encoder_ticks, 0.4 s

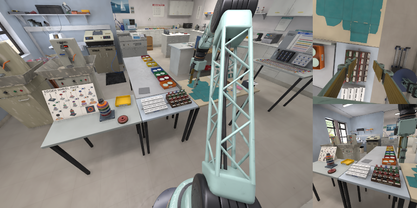R joints 31 47 73 0 59 59, 835 -486 249, 2 -1 -100, -100 0 -2, 70. Torso joints 148. Camera 60 182 787, 72 -25 -65, -33 -94 0
2403,2583,2883,2051,2714,2716,70,148

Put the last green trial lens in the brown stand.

2410,2562,2903,2048,2726,2711,70,148
